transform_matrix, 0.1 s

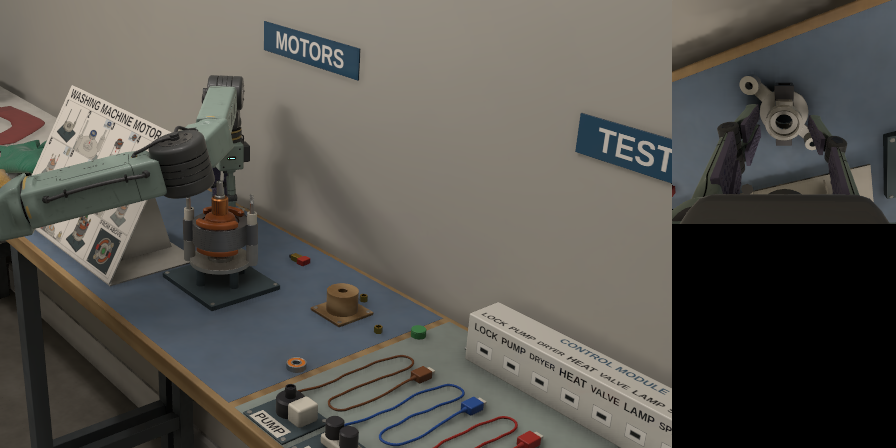R 791 85 47, 0 0 -100, -31 -95 0, 58. Base. Camera -238 -1481 791, 60 70 -38, 77 -64 4
matrix: 0.949 -0.315 0.001 0.791 -0.315 -0.949 0.002 0.085 0.000 -0.002 -1.000 0.047; gripper: 0.058
base: 0.000 0.000 0.000

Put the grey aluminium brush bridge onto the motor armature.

matrix: 0.949 -0.315 0.001 0.791 -0.315 -0.949 0.002 0.085 0.000 -0.002 -1.000 0.044
